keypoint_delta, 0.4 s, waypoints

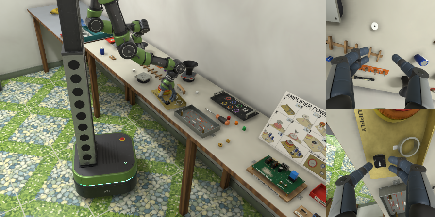R 73 1064 1597, 7 100 1, 90 -7 44, 35, tips 0 -27 145, 12 26 146, -12 26 146. L -158 973 2086, 0 100 0, -74 0 67, 51, tips 0 35 145, 12 -34 147, -12 -34 146. Base. Camera 1101, 2 58 82, 100 -4 0

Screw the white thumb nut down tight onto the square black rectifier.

R455421518545504506533483535t500500501i500500501m500500501 L499499500496501502503501496t500501500i500500500m500500500 B500500500
